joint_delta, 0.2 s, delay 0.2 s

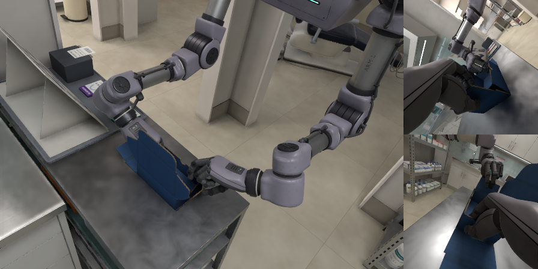R joints 17 -5 75 46 -102 -80, 417 -81 25, -25 21 -95, -2 97 22, 0, tips 16 40 123, 21 53 125, 5 54 125, -12 43 55, -28 40 51. L joints -7 5 107 69 -71 -90, 424 96 84, 40 -42 -81, -8 87 -49, 38, tips 15 -21 124, 23 -73 125, 5 -73 125, -11 -40 66, -27 -38 60. Torso joints 658. Base. Camera 815 372 697, -58 -45 -68, -71 69 15

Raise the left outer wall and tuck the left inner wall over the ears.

R502500480499506497500t501512495i499491497m500493496r500500500l500500500 L450652548625617503501t500501500i500500500m500500500r500500500l500500500 B500500500
